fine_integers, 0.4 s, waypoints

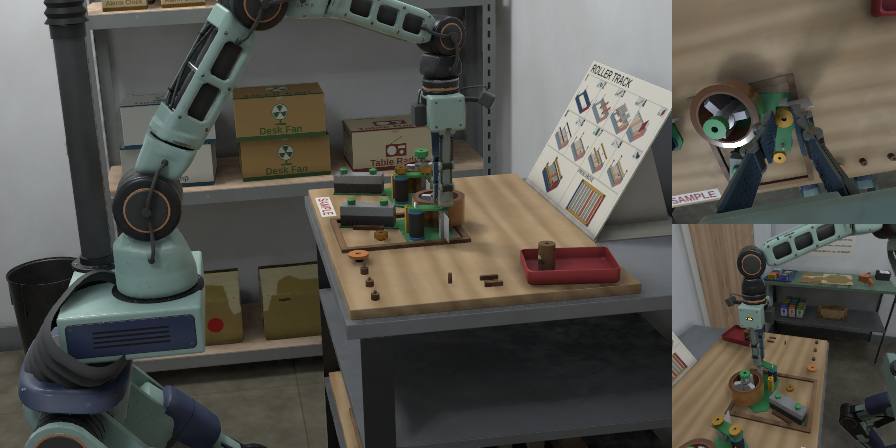R 537 132 108, 0 0 -100, 4 -100 0, 23. Base. Camera 159 -1558 614, 10 95 -31, 99 -12 -5
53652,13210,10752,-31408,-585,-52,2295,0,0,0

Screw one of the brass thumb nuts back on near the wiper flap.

53652,13210,10752,-30884,5773,-52,1488,-4,-9,-1
